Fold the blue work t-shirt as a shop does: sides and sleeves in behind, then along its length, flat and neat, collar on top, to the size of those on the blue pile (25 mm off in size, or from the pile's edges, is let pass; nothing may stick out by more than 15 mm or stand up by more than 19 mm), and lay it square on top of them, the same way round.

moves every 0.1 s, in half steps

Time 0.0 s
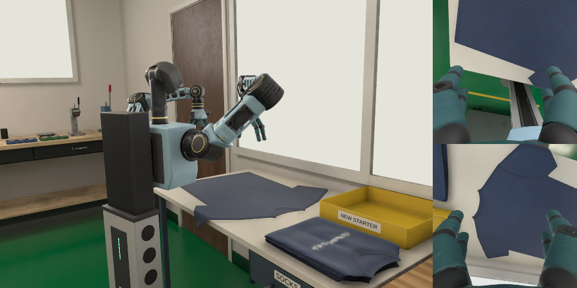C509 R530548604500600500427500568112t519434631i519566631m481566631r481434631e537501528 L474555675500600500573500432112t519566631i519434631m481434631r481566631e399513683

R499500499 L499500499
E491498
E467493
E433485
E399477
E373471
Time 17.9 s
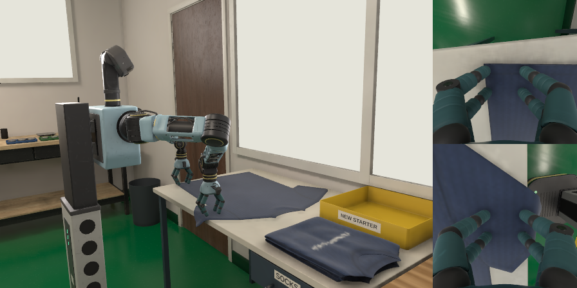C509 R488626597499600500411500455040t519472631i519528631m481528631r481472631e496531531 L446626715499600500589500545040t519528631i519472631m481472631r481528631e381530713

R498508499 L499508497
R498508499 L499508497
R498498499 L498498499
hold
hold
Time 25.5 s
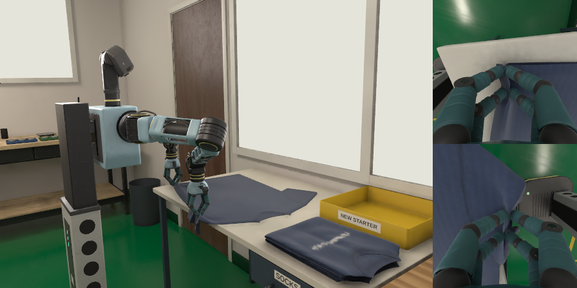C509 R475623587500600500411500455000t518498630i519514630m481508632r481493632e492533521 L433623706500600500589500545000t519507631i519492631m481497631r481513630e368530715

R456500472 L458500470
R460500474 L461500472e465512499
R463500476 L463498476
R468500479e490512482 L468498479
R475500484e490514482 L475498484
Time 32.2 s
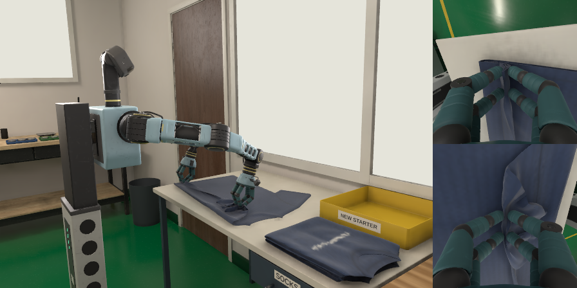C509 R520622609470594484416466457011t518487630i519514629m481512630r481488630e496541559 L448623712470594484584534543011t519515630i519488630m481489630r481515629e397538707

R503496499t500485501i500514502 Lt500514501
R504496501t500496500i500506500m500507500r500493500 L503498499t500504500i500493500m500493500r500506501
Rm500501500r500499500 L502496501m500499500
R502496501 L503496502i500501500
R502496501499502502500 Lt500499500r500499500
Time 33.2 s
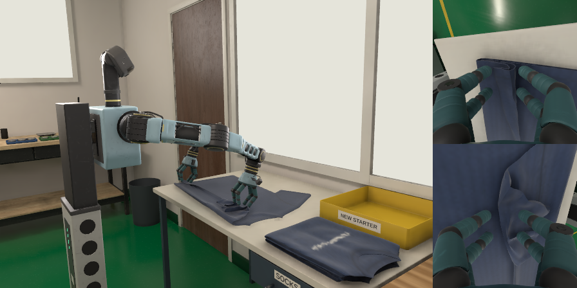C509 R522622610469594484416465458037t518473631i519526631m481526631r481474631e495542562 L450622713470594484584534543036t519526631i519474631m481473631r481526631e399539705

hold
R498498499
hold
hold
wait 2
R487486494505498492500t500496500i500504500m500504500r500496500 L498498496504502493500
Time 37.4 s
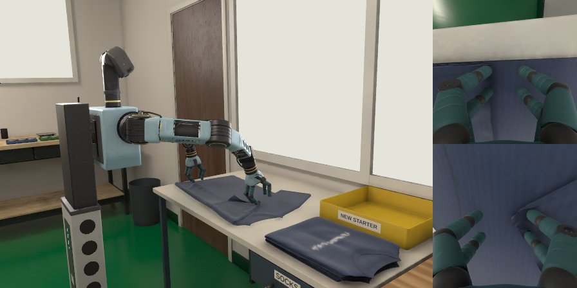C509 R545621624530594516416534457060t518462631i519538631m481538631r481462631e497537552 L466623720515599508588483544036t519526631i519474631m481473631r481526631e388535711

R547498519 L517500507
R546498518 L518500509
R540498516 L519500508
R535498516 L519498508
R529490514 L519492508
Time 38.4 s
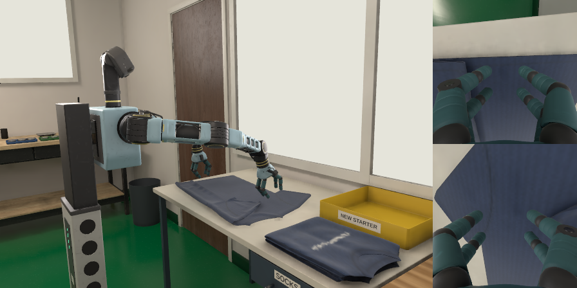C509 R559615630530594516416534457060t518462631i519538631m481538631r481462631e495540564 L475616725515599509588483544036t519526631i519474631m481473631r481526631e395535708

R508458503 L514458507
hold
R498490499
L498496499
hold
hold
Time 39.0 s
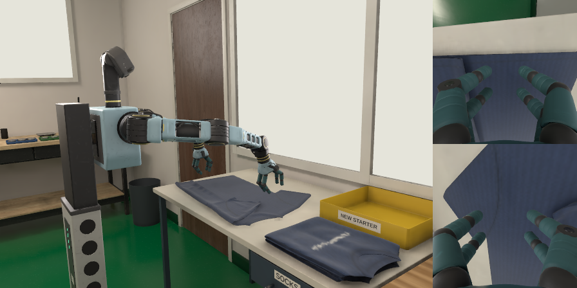C509 R560610631530594516417534457060t518462631i519538631m481538631r481462631e495538564 L476612725515599509588483544036t519526631i519474631m481473631r481526631e396533707

hold
hold
R495498497 L498498499
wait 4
L497498498
R496498495 B501500500
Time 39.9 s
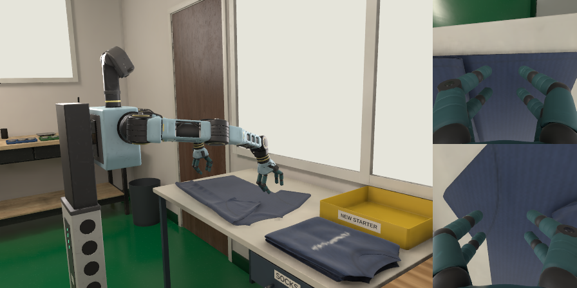C509 R559610630530594516417534457060t518462631i519538631m481538631r481462631e496537564 L476612725515599509588483544036t519526631i519474631m481473631r481526631e396533707

R493498496 L493498496 B502500500
R492498495 L492498495 B503500500
R490498493 L490500493 B504500500
R487498491 L488500492 B505500500
R485498490 L485500490 B506500500
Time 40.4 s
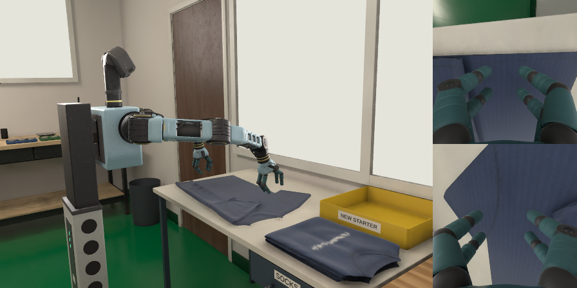C509 R560610630531594516417535457060t518462631i519538631m481538631r481462631e498537563 L476612726515599509588483544036t519526631i519474631m481473631r481526631e396533709

R483498489 L483498489e488490504 B507500500
R482498488 L482498488 B508499500
R478498486 L480498487 B509499500
R477500485 L477500487 B510500500
R475500484 L475498484 B511500500
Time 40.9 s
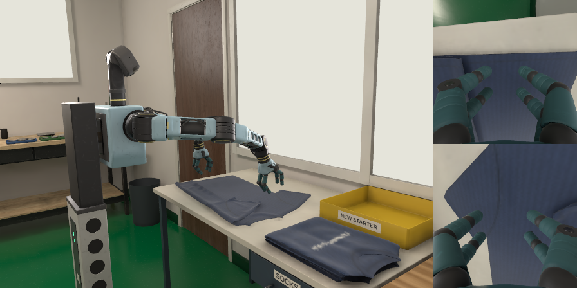C509 R560610630531594516417535457060t518462631i519538631m481538631r481462631e502535561 L477612726515599509588483544036t519526631i519474631m481473631r481526631e397531713

R472498484 L472498484498500499500 B512500500
R470498483 L470498483 B513499501
R470498480 L470498480 B513499500
R468500479 L468500479 B514499500
R467500478 L467498478 B515500500
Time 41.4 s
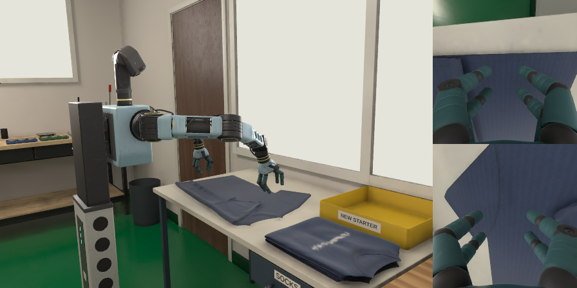C509 R560610631531594516417535457060t518462631i519538631m481538631r481462631e508533558 L477612726515598508588482544036t519526631i519474631m481473631r481526631e397530718

R465498480 L465498480 B515500501
R464498479 L464500479 B516500500
R462498478 L462500478 B516499500
R462500475 L462500475 B517499500
R462500475e499488473 L462500475 B517499500
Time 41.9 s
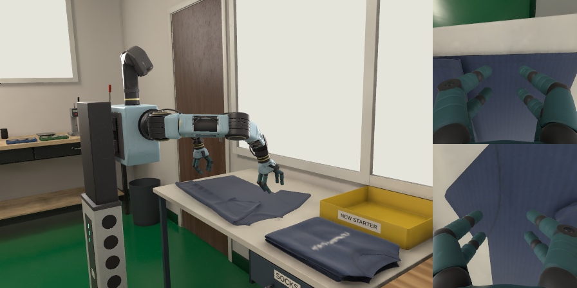C509 R560610631531594516417535457060t518462631i519538631m481538631r481462631e515531555 L477612726515598508588482544036t519526631i519474631m481473631r481526631e397529724

R460498474 L462498475 B518500500
R460498476 L460498476 B518500500
R459500475 L459498475 B518499500
R459500475 L459500475 B518499500
R458500473 L458500473 B518499501
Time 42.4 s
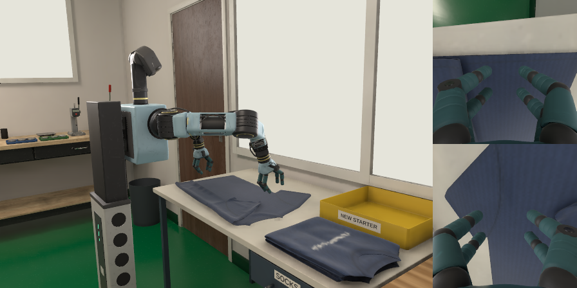C509 R560610631531594516417535457060t518462631i519538631m481538631r481462631e523529554 L477612726515598508588482544036t519526631i519474631m481473631r481526631e398528730

R460498474 L460500474 B518500501
R459498475 L459500475e473494501 B518500500
R459498475 L459498475 B518499500
R459500475e492496476 L459498475 B518499500
R460500474 L460498474 B518499500
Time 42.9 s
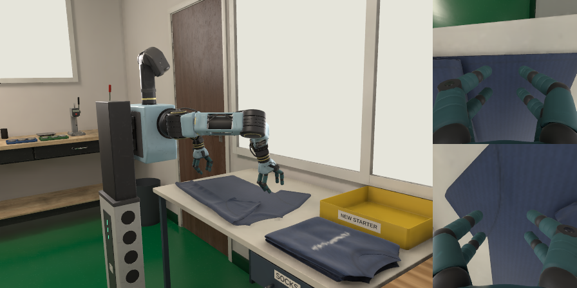C509 R560610631531594516417535457060t518462631i519538631m481538631r481462631e529529552 L477612726515598508588482545036t519526631i519474631m481473631r481526631e399527736

R460500474 L462500475 B518500500
R460498476 L460500476 B517500500
R462500477 L462500477 B516500500
R462500477 L462498477 B516499500
R463500476 L463498476 B516499501
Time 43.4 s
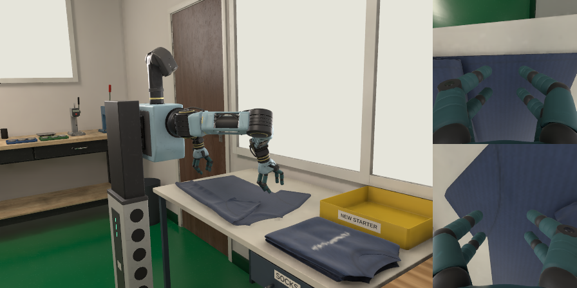C509 R560610631531594516417535457060t518462631i519538631m481538631r481462631e535529552 L477612726516598508588482545036t519526631i519474631m481473631r481526631e400528740

R465500477 L465500477 B515499501
R468500479 L468500479 B514500500
R467498481 L467500481 B514500500
R469498482 L469500482 B514500500
R471500483 L471500483 B513499500
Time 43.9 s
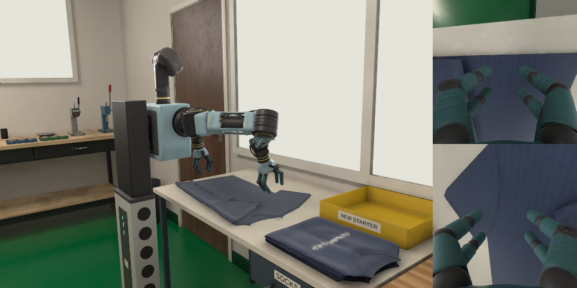C509 R560610631531594516417535457060t518462631i519538631m481538631r481462631e540529551 L476612726515598508588482545036t519526631i519474631m481473631r481526631e401529744

R473500482 L473500482 B511499500
R475500483 L475498483 B510499500
R475498483 L475498483 B510500500
R478498486 L478498486 B509500500
R481500490e498496492 L481500490 B508500500
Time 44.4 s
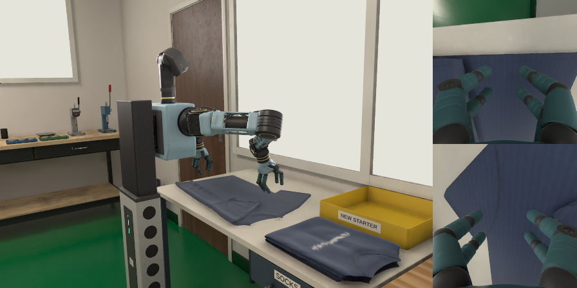C509 R560610631531594516417535457060t518462631i519538631m481538631r481462631e543530551 L476612726515598508588483545036t519526631i519474631m481473631r481526631e401530746

R482500491e499496494 L483500489 B507500500
R485498490e498496496 L485498490 B506500500
R487500491 L488500492 B505500500
R490498493 L490498493 B504500500
R492500494 L492500494 B503500500
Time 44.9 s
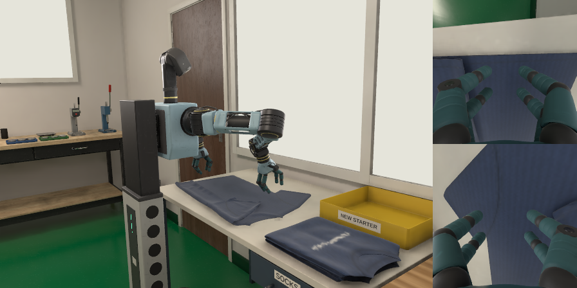C509 R559610631531594516417535457060t518462631i519538631m481538631r481462631e545530551 L476612726515598508588483545036t519526631i519474631m481473631r481526631e401530747

L493500496
hold
R497498498
hold
hold
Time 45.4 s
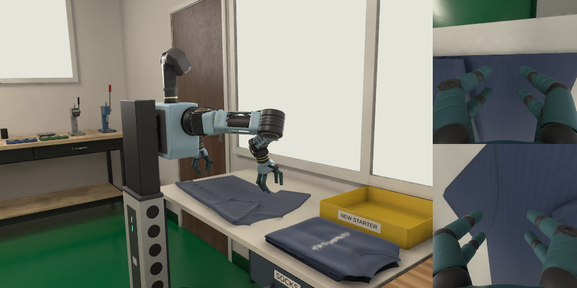C509 R559610631530594516417534457060t518462631i519538631m481538631r481462631e545530551 L476612726515599508588483545036t519526631i519474631m481473631r481526631e401530747

hold
R513502506499500502500t500506500i500494500m500494500r500506500 L513502506499500502500
R527506510497500505500t500503500i500496500m500496500r500504500 L527504513
R544510517496500509500t500513498i500480497m500480497r500520497 L543506521498500503500
R555512522494500513500t500505500i500495500m500495500r500505500 L554508526497500505500
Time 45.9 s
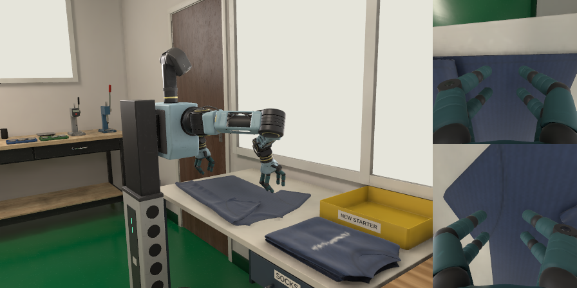C509 R564611633527595514416531456042t518470630i519528630m481528630r481472630e546529553 L480613728514599507588485545036t519526631i519474631m481473631r481526631e405530748

R563512525493500514500t500505501i500496501m500495501r500505501 L564510530496500507500
R568512528493500514500t500503500i500496500m500495500r500504500 L569510534496500507500
R571512530493500514500t500513497i500480495m500479494r500521495 L574510537497500508500
R574514532493502514500t500504499i500494499m500494499r500506499 L576510538497500508500
R577516532492502516500t500498501i500504501m500505501r500496501 L578512537497500508500e588500494
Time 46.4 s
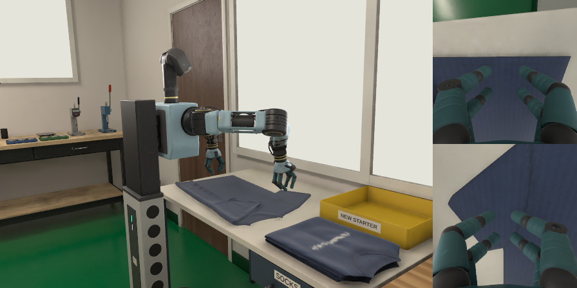C509 R578615639517598509413519455022t518479629i519517629m481516629r481484629e550530564 L494616735507600504589492545036t519526631i519474631m481473631r481526631e420529749

R579516533492502516500 L578512537497500505500e588502491
R577516532493500514500r500492502 L578510537497500505500
R576514531493500514500 L576510538497500505500
R569512529494500513500 L571510535497500505500
R563512527492500512500 L564510533498500506500
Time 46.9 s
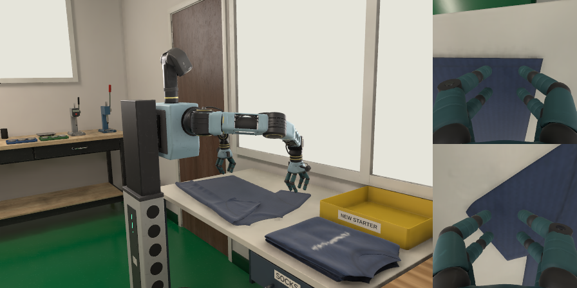C509 R593618645505600503411506455036t518474631i519526631m481526631r481474631e552534581 L510618743502600501589498545036t519526631i519474631m481473631r481526631e437531746

R556510525493500510500 L556508527498500503500
R546510518494500508500 L548506522498500503500
R530506513 L530504513
R514502504
hold
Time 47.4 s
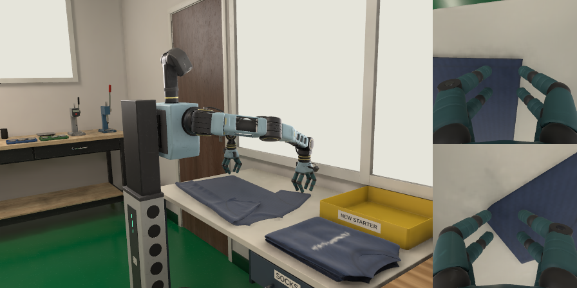C509 R601620648499600500411500455036t518474631i519526631m481526631r481474631e551540595 L518620747500600499589500545036t519526631i519474631m481473631r481526631e447534743

hold
hold
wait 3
L497498501
hold
hold
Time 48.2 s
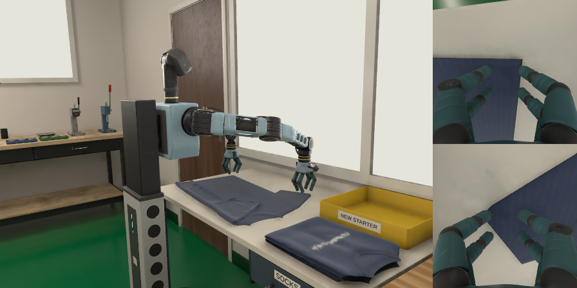C509 R601620648500600500411500455036t518474631i519526631m481526631r481474631e551540595 L518620747500600500589500545036t519526631i519474631m481473631r481526631e447534743

L497500501
hold
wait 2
R497502498 L498500499
R495506497 L497504498
R495510497 L497510498
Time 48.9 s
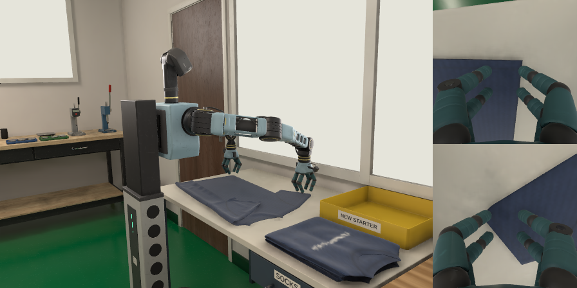C509 R601620648500600500411500455036t518474631i519526631m481526631r481474631e551540595 L517620747500600500589500545036t519526631i519474631m481473631r481526631e447534743

R493512496 L495512497
R493512496 L495514497
R493512496 L495512497502500501500
R493512496 L495512497
R495512497 L495512497
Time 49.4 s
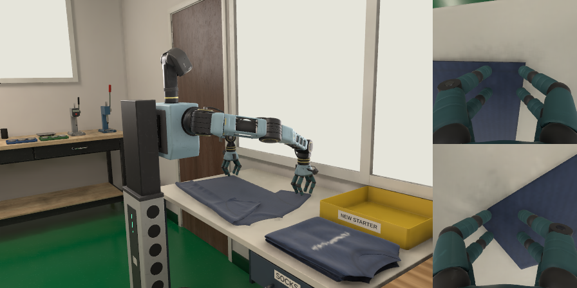C509 R600623648500600500411500455036t518474631i519526631m481526631r481474631e551541595 L517623747500600500589500545036t519526631i519474631m481473631r481526631e447535743

R495512497 L497512498
R497510498 L497510498
R497508498 L498508499
R497508498 L498508499
R497508498 L498508499
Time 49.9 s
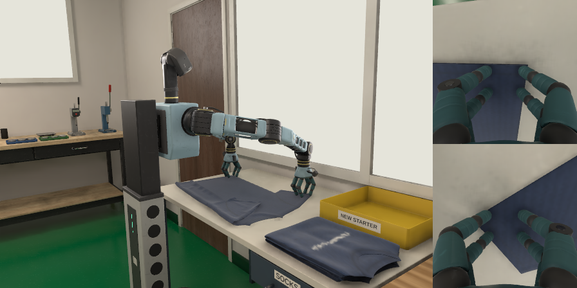C509 R600626648500600500411500455036t518474631i519526631m481526631r481474631e550542595 L517625747499600500589500545036t519526631i519474631m481473631r481526631e448536742

R498508499 L499508497
R498508499 L499508497
R498508499 L498508499
R498498499 L498498499
R498498499 Li500499500
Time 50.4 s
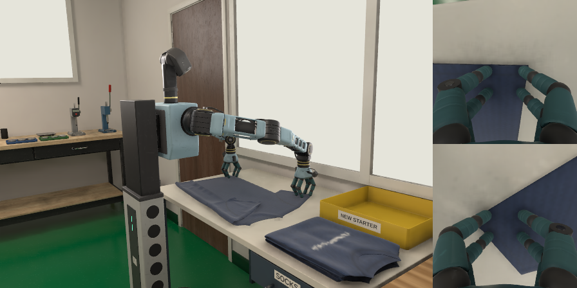C509 R600626648500600500411500454036t518474631i519526631m481526631r481474631e550543596 L517626747499600500589500545036t519526631i519474631m481474631r481526631e448537742

Ri500501501r500499500 Lr500500499
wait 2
L498500499m500501500
hold
R497502498 L498502499
Lr500500501
R497504498 L498504499
hold
Ri500501500
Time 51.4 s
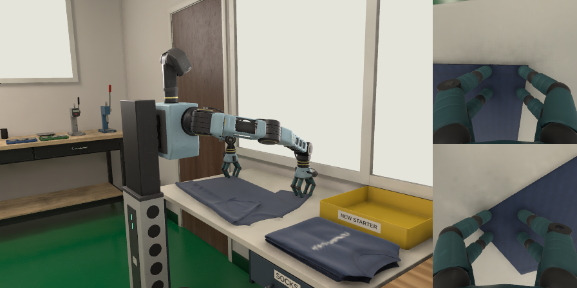C509 R600626648500600500411500455036t518474631i519526631m481526631r481474631e550543596 L517626747500600500589500545036t519526631i519474631m481474631r481526631e448537742

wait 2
Rt500505500i500495500m500495500r500504500 L498504499t500495500i500504500m500505500r500494500
R495504497 L497504498
R493504496r500505500 L493504496t500495500i500505500
R492506494t500505500i500495500m500495500r500504500 L492504494t500495500i500504500m500505500r500494500
R492504494t500505500i500495500r500504500 L492506494t500495500i500504500m500505500r500494500
